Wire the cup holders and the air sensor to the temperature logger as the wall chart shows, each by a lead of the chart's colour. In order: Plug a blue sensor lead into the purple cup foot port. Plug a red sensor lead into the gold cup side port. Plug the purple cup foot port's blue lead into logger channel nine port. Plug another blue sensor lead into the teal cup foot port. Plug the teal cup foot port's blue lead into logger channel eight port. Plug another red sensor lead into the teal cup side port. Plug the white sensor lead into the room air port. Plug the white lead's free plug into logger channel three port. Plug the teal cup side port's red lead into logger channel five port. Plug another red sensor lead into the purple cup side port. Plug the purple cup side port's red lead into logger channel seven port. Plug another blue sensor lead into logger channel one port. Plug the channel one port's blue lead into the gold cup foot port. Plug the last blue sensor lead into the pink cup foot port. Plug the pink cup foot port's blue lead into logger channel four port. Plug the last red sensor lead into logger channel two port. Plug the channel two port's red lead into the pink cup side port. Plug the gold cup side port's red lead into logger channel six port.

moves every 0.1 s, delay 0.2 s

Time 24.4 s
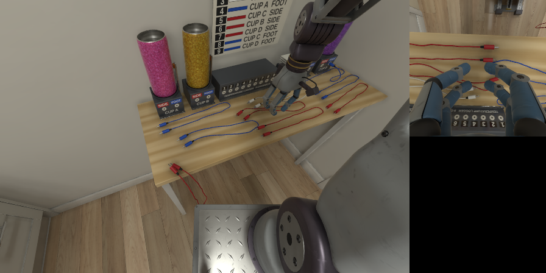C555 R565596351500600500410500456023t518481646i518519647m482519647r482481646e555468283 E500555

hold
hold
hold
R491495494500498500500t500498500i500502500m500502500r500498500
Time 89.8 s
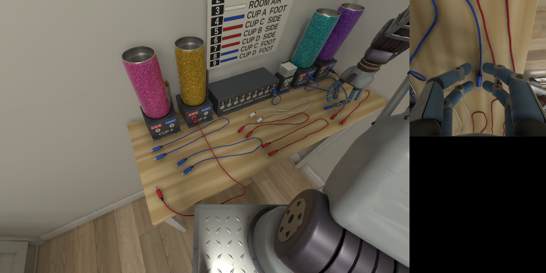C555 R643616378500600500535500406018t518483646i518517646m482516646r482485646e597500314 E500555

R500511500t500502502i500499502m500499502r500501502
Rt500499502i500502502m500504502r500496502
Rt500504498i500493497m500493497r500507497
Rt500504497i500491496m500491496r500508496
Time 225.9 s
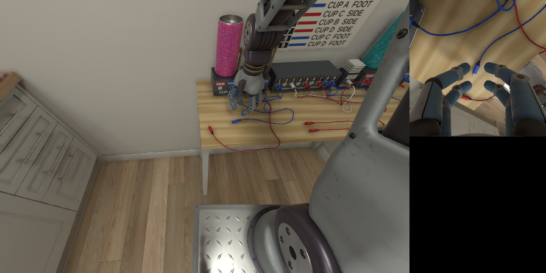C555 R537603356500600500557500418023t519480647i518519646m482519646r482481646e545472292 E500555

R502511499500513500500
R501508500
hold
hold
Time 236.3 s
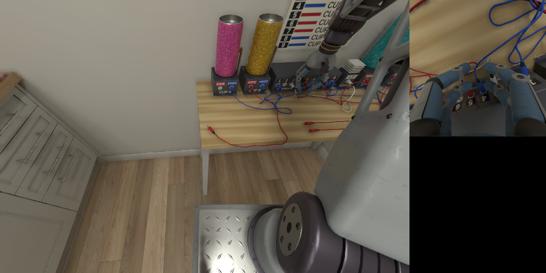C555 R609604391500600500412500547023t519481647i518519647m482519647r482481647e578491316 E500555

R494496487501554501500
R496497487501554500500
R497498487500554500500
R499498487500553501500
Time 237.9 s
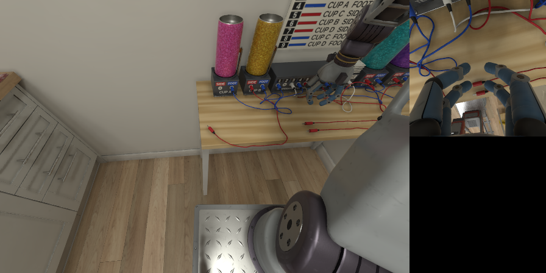C555 R611602366501600501594499467023t519481647i518519647m482519647r482481647e577479300 E500555

R504505479500553500500
R503506481500549500500
R502506484500542500500
R501507488500530500500
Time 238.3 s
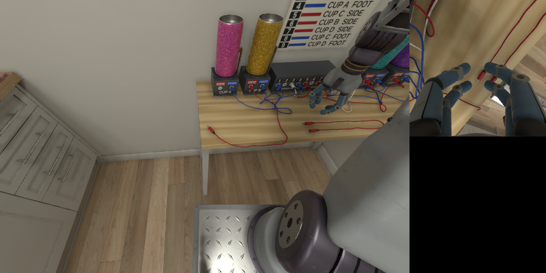C555 R613604358500600500547500412023t519481647i518519647m482519647r482481647e578478296 E500555

R501509492500518500500
R500509496500508500500
R499505498499503500500
hold
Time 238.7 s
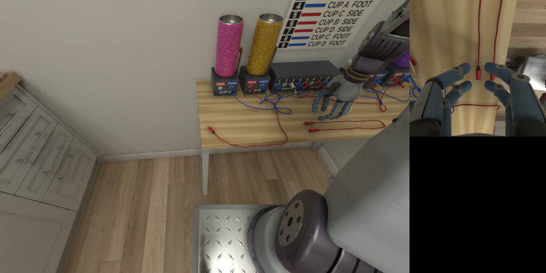C555 R614607353501600500511500401023t519481647i518519647m482519647r482481647e578478296 E500555

hold
hold
R501509500t500501499i500498499m500498499r500502499
R501519500501499501500t500505499i500493498m500492498r500508498
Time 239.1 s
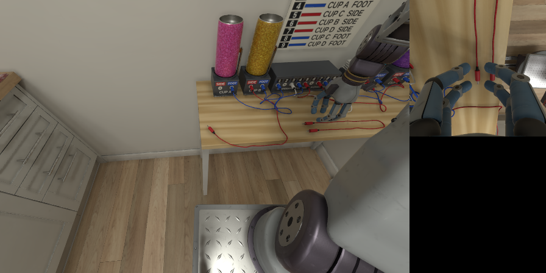C555 R613608353500600499510499400023t519481647i518519647m482519647r482481647e578478296 E500555

R500525501t500501500i500499500m500498500r500501500
R500524500t500502499i500497499m500496499r500503499
R500520500t500508497i500488496m500488496r500512496
R500514500t500502501i500499501m500498501r500502501
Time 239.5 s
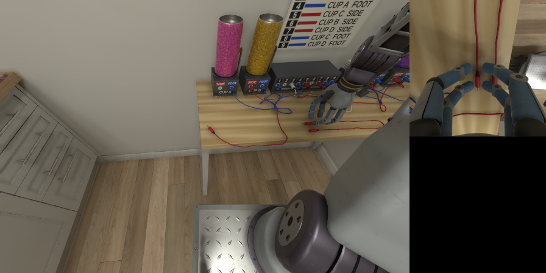C555 R614617353499600500510500401017t519483646i518516646m482515646r482485646e582481301 E500555

R500507501t500501502i500499502m500499502r500501502
R500505500t500498502i500504503m500503502r500497502
R500504500t500505497i500491496m500491496r500509496
Rt500512494i500481491m500480491r500519491
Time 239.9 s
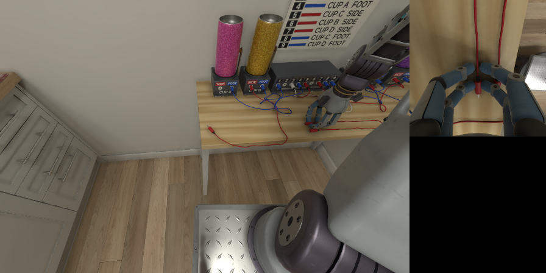C555 R614619353499600500510500401008t519488646i518512646m482513646r482488646e583483302 E500555

Rt500514493i500478488m500476488r500523488
Rt500514494i500480489m500473487r500526487
hold
R500500501500499499500t500513493m500474487r500526487
R499492502t500514493i500480489m500473487r500527487
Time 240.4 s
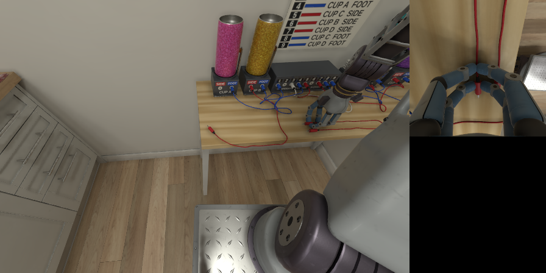C555 R614620353499600500510500401000t519493644i518505643m482511645r482489645e583483302 E500555

R499484503500494499500m500473486
R499480506500484500500r500527486
R497481509500471500500i500479488m500473485r500528485
R495481513500459500500
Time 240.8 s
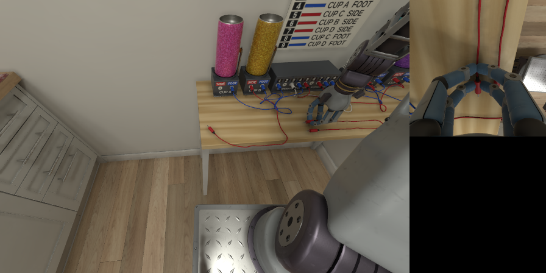C555 R613615354500600500520500402000t519493644i518505643m482510645r482489646e581481300 E500555

R493480516500451500500
R491483518500446500500i500479488
R488485518500445500500t500515492
R487487518500445500500
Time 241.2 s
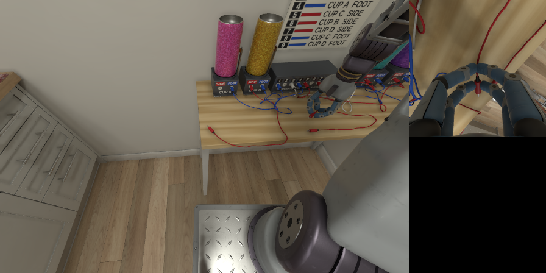C555 R611607360500600500575500434000t519493644i518505643m482510645r482489646e578479299 E500555

R487488517500445500500m500472485
R487491516500444500500
R486493515500444500500
R486495513500444500500
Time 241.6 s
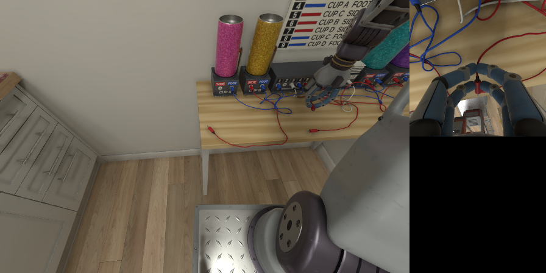C555 R605602367500600500600500505000t519493644i518504643m482510646r482489646e574479301 E500555

R487496512500445500500i500479488
R488497511500445500500
R489498510500444500500
R490500509500444500500
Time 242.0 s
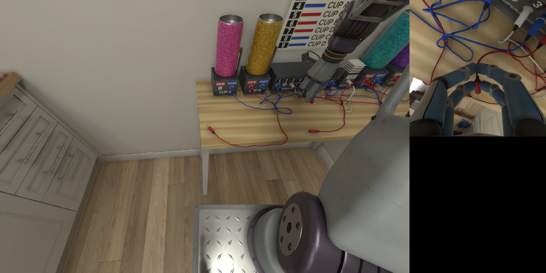C555 R600601372500600500568500574000t519493644i518504643m482510646r482489646e572480303 E500555

R492502509500445500500
R493503509500445500500
R496504508500444500500
R497505508500444500500
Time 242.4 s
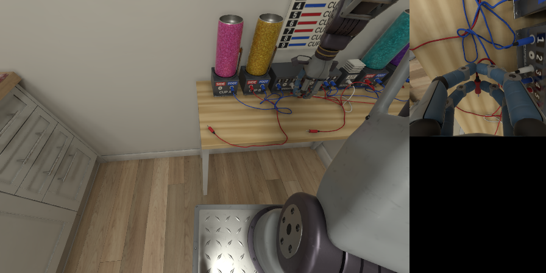C555 R596601376500600500497500600000t519493644i518504643m482510646r482489646e570481305 E500555

R499506509500444500500
R500508511500445499500
R501510512500445499500
R502510513500446499500
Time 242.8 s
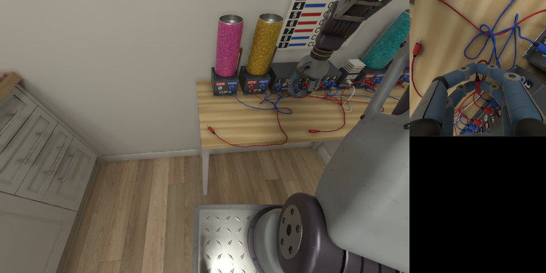C555 R596604379500600500427500569000t519493644i518504643m482510646r482489646e571483308 E500555

R503510514500449500500
R503510513500458500500
R503510512500469500500
R501510512500483500500
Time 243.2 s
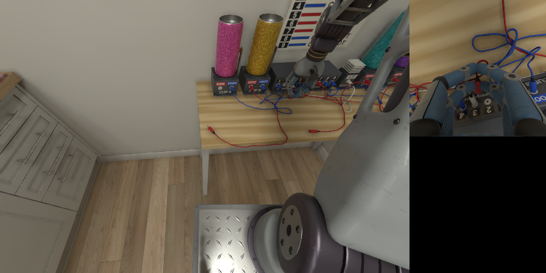C555 R597608385500600500400500506000t519493644i518504643m482510646r482489646e572487313 E500555

R500509511500493500500
R499505506
R500501502
hold
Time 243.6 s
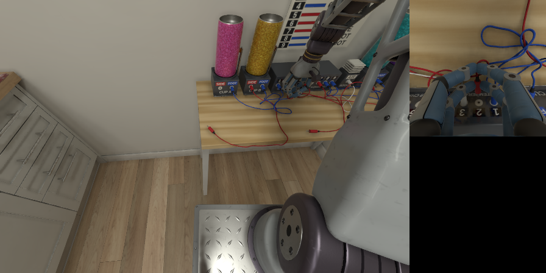C555 R597611389500600500400500490000t519493644i518504643m482510646r482489646e573491317 E500555

hold
R499500503502501500500
R498500506503502500500
R498500507503502500500
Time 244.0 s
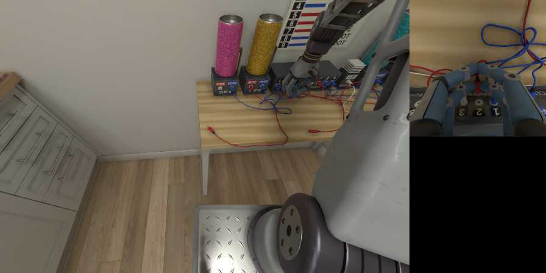C555 R597611389500600501400500491000t519493644i518504643m482510646r482489646e573490317 E500555

R499500507
R500500507
R499500507
R499500506
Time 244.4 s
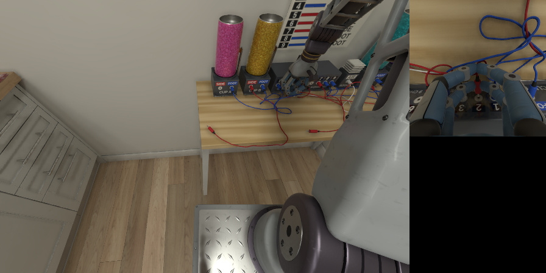C555 R596611392500600503400500493000t519493644i518504643m482510646r482489646e573491318 E500555

R499499505
hold
hold
R500500502
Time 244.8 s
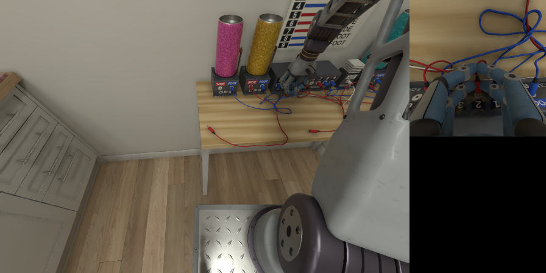C555 R596611394500600503400500493000t519493644i518504643m482510646r482489646e573492319 E500555

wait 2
R500500504t499518490i500475484m500467480r500533480
R500500506t499519489i500473483m500466479r500535479
R499500508
R499500509
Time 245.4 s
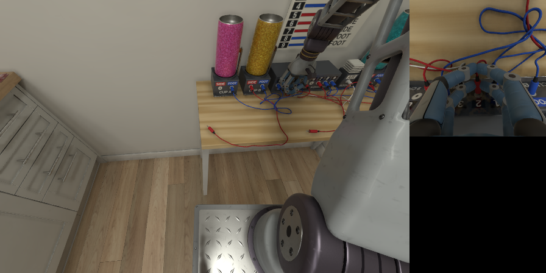C555 R596611394500600503400500493000t519493644i518504643m482510646r482489646e573492320 E500555

R499500511i500473482
R499500512
R499500509
R500500508
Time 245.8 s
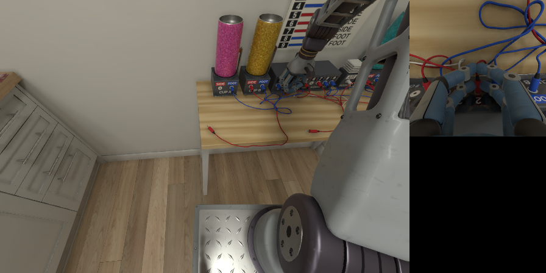C555 R595611396500600502400500493000t519493644i518503643m482510646r482489646e573494321 E500555

R500500503
R500500499
R500500498
hold
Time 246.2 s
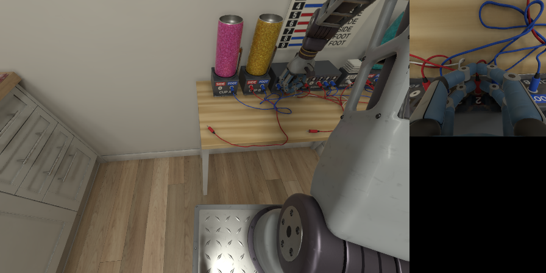C555 R596611396500600503400500493000t519493644i518503643m482510646r482489646e573493320 E500555

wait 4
R500501499
hold
hold
R501500498
R501500497
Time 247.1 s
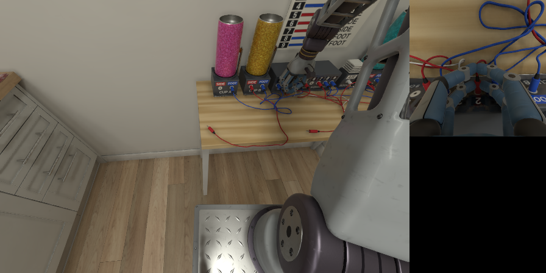C555 R596611396500600504400500493000t519493644i518503643m482510646r482489646e572493320 E500555

hold
hold
R500501499t499517491i500476485m500469482r500532482
Rt499507496i500490494m500483491r500518491
Rt499495501i500507501m500500499r500501499
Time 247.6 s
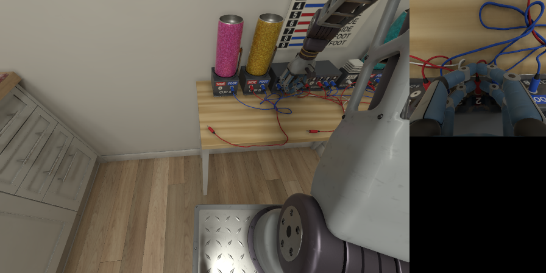C555 R596611396500600504400500493000t519493644i518503643m482510646r482489646e573493320 E500555

R500499499t499490502i500513503m500507501r500494501
R500493495499503500500t500489503i500515504m500507501r500494501
R500487492500507500500t500495502i500508503m500504501r500496501
R499485490500518501500t500496500i500505501m500504500r500496500
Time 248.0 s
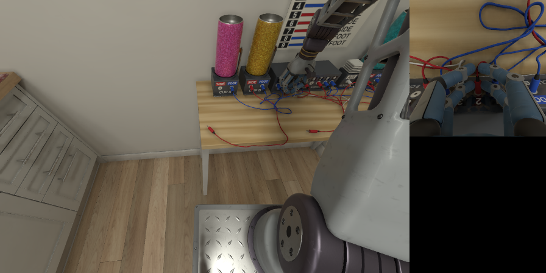C555 R596610395500600503400500494013t518485646i518514646m482515646r482485646e572492319 E500555

R498488489500530501500t500498500
R498491487499541501500m500502500
R498491485500549501500
R498493484500553502500i500501500
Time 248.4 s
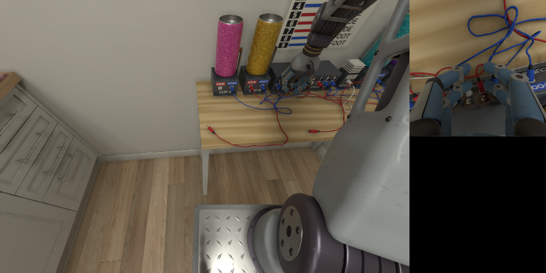C555 R595605391500600503405499531021t518481647i518518647m482519646r482481647e571488315 E500555

R499494484500554502500
R501496484499554502500
R502497484499554502500
R504497484500554502500
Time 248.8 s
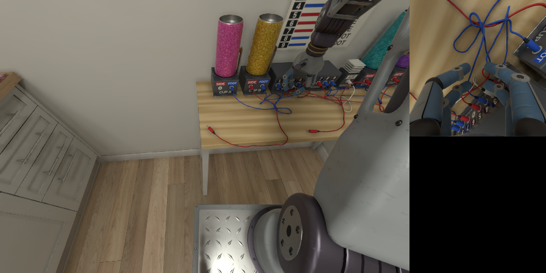C555 R595603384500600502451498587022t518481647i518519647m482519647r482481647e570484310 E500555

R505498484500553501500
R507498484500553501500
R509500484499554501500
R511499483500554501500
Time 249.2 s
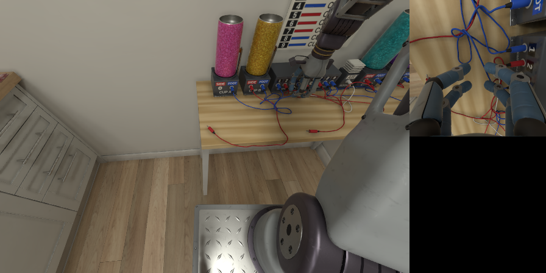C555 R597602377500600502523498597023t518481647i518519647m482519647r482481647e571481306 E500555

R511499482500554501500
R512500481500554501500
R514501479499554501500
R514501479500554501500
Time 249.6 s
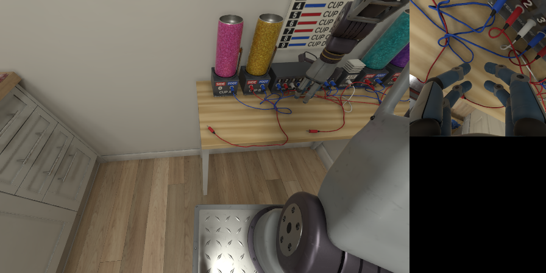C555 R601602370500600501584499554023t518481647i518519647m482519647r482481647e572479302 E500555

R514501477500554501500
R514502477500553501500
R514502476499553501500
R513503475499554500500
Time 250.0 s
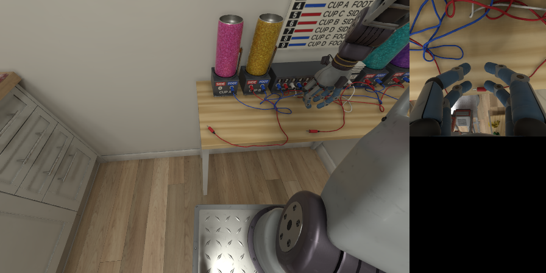C555 R607602361499600501598501482023t518481647i518519647m482519647r482481647e575477297 E500555

R512504475499554500500
R511505475500553500500
R509505477500552500500
R506506480500546500500
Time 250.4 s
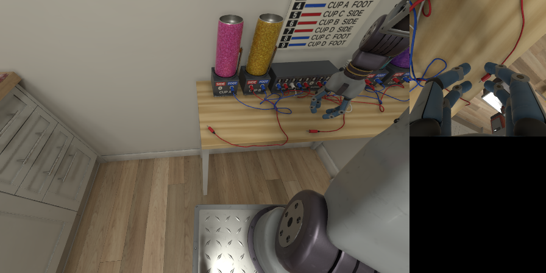C555 R612604351500600501560501420023t518481647i518519647m482519647r482481647e577475292 E500555

R504507485499537500500
R503508490499524500500
R501509494500513500500
R500507497500505500500
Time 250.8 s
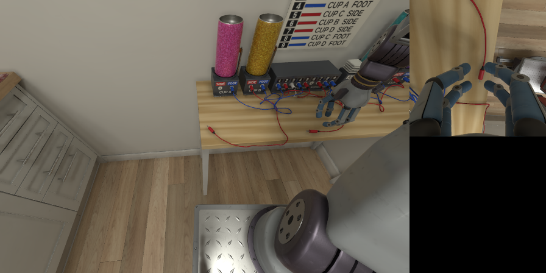C555 R614606345500600500511500401023t518481647i518519647m482519647r482481647e578475290 E500555

R500503499
hold
hold
hold
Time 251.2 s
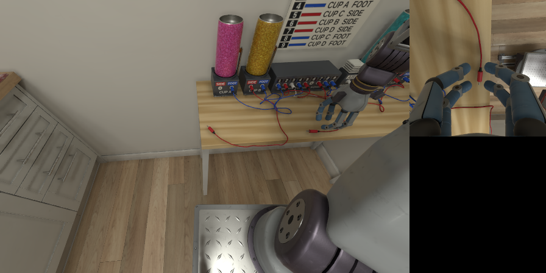C555 R614608344500600500507500400023t518481647i518519647m482519647r482481647e578475291 E500555

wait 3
R500509498500504500500t500502500i500498500m500499500r500501500
R499518496500507500500t500505498i500492497m500493498r500507498
R499525495500507500500t500502500i500498500m500499500r500501500
R499523496500505500500t500503499i500496499m500496499r500504499
R500520498500503500500t500508497i500489496m500489496r500511496
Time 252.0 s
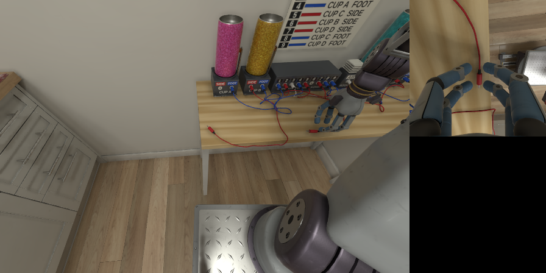C555 R614614343500600500500500400014t518484646i518515645m482515646r482484646e581477294 E500555

R500515499t500502501i500499501m500499501r500501501
R500508500t500502502i500499502m500499502r500501502
Rt500501500i500497499m500496499r500504499
Rt500502498i500494497m500493497r500507497
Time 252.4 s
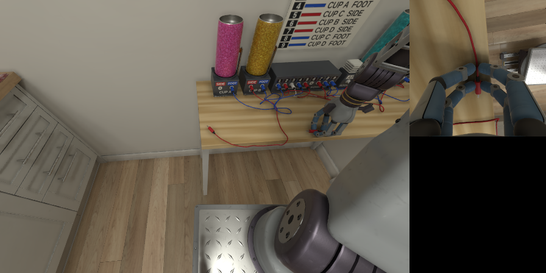C555 R614619342500600500497500400006t518489646i518511646m482513646r482487646e583480297 E500555

Rt500506497i500490496m500488496r500512496
Rt500506498i500492497m500487496r500512496
Rt500506498i500492497m500486496r500513496
Rt500506498i500491496m500485495r500515495
R499501500t500507497i500489495m500484494r500516494
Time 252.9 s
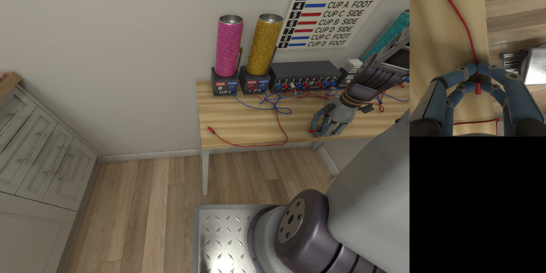C555 R614619342500600500497500400000t518492645i518506644m482511645r482488645e583480297 E500555

R497493501500499500500t500508497i500488495m500483493r500517493
R494485503500494499500t500509496i500487494m500481492r500518492
R491481506500484499500t500510496i500486493m500480491r500520491
R487481509500471499500t500511495i500484492m500479490r500522490
R480481514499458499500t500512494i500483491m500478489r500523489
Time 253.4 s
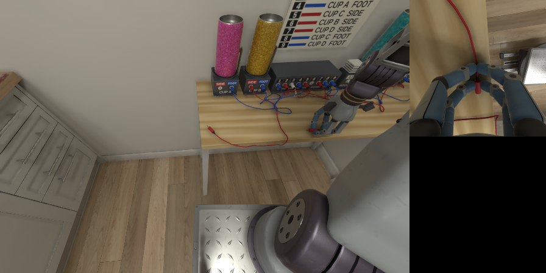C555 R613616343500600500503500400000t518492645i518505644m482511646r482489646e580477294 E500555

R472480518499450498500t500513493i500482490m500476488r500524488
R464482521499445498500t500514493i500481489m500475487r500525487
R460484521499444499500t500515492i500480488m500474486r500526486
R457487520498443499500i500479488m500473486r500528486
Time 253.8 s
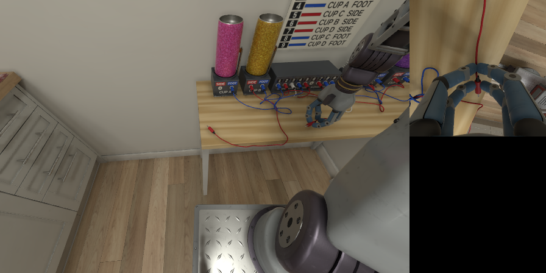C555 R604608349502600500558499419000t518493645i518505644m482511646r482489646e572474292 E500555

R455489519498443499500t500516491i500478487m500472485r500529484
R452492518498443499500
R450494517498444499500i500478487
R450495516498444499500
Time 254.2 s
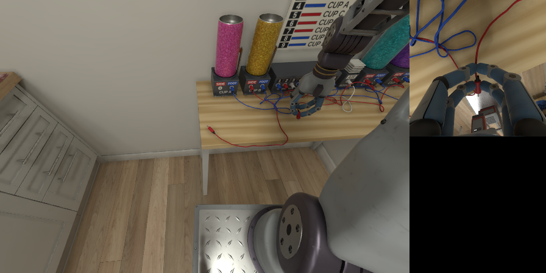C555 R586603357504600500599496486000t518493645i518504644m482510646r482489646e562473293 E500555

R450496515497443499500
R451498514496443498500
R452499513496443498500
R453500511496444499500
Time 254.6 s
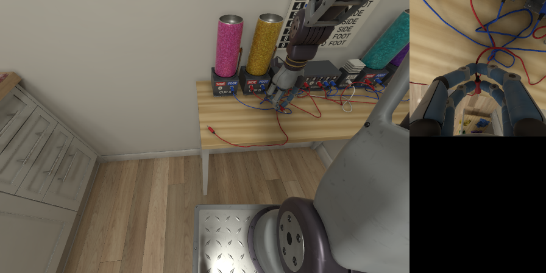C555 R566601363506600500579495561000t519493645i518504644m482510646r482489646e554473295 E500555

R455502510496444499500
R457504510496444499500
R459505511495443499500
R462505511495443498500
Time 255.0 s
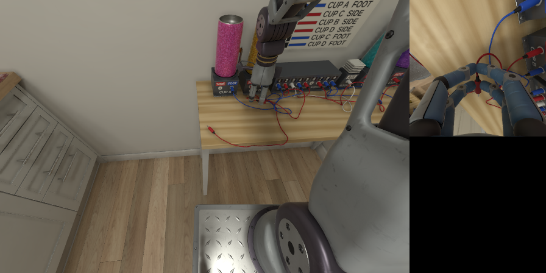C555 R547601367509600501512498599000t519493645i518504644m482510646r482489646e546474298 E500555

R465506511495443498500
R469507511494444498500
R472509513493444498500
R475510514494445498500
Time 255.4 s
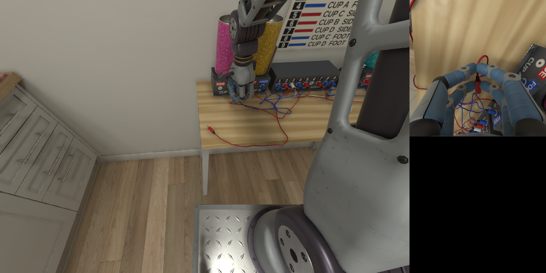C555 R534603371511599501446505584000t519493645i518504644m482510646r482489646e540477301 E500555

R480511515494448499500
R486510514495457499500
R491509513496468499500
R493509512498481499500
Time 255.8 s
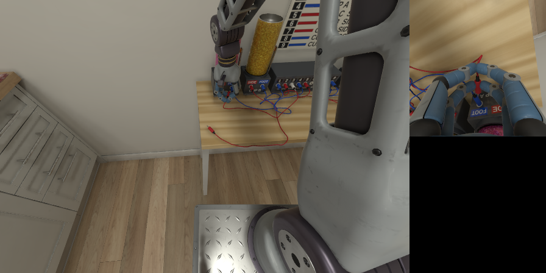C555 R523608377512599501402512515000t519493645i518504644m482510646r482489646e533482309 E500555

R495509512
R497506507500498500500
hold
R500500500
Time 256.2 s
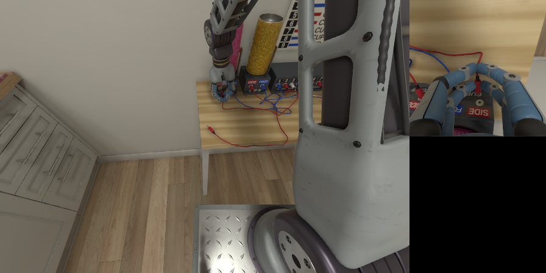C555 R520611382513599501401513491000t519493645i518504644m482510646r482489646e531486313 E500555

hold
hold
R500500500501500500500
R499499502503501500500
R499499504504501501500
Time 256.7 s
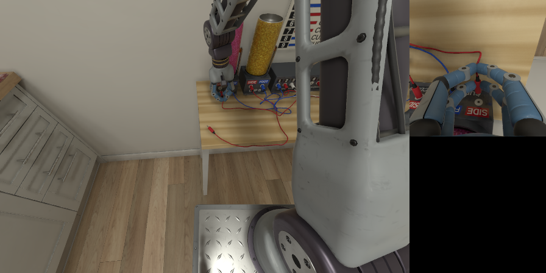C555 R520611382513599501401513491000t519493645i518504644m482510646r482489646e531486313 E500555

R499499505
R500500506502500500500
R499500507
R499500507
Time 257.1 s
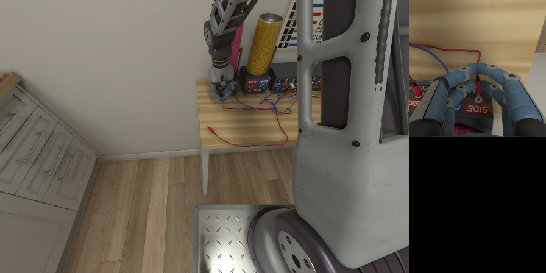C555 R519611384512599505401513492000t519493645i518504644m482510646r482489646e532485313 E500555

R500500506
R500500505
R500500504
hold
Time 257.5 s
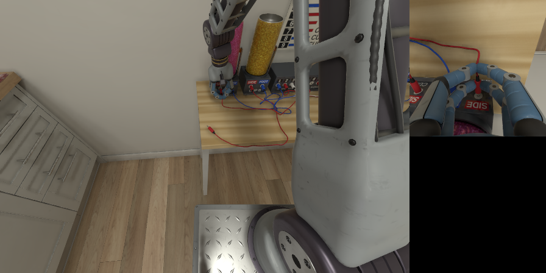C555 R519611386513599506401513492000t519493645i518504644m482510646r482489646e531486314 E500555

hold
hold
R500499503t500518490i500475484m500468481r500532481
R499499505t500520488i500473482m500466479r500534479
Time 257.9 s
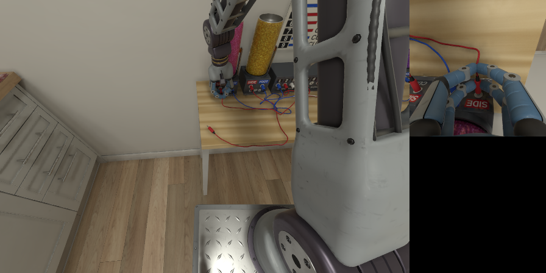C555 R519611387513599506401513492000t519493645i518504644m482510646r482489646e531487314 E500555

R499499507i500472482r500535478
R499499510
R499499511
R499500512
